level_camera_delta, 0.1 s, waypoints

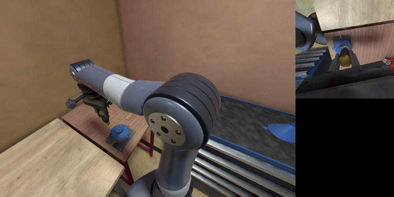R -211 376 328, 0 100 1, -93 0 36, 31. Base. Camera 612, 0 64 77, 100 0 0

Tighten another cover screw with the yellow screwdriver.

R499500500500445500491 B500500500
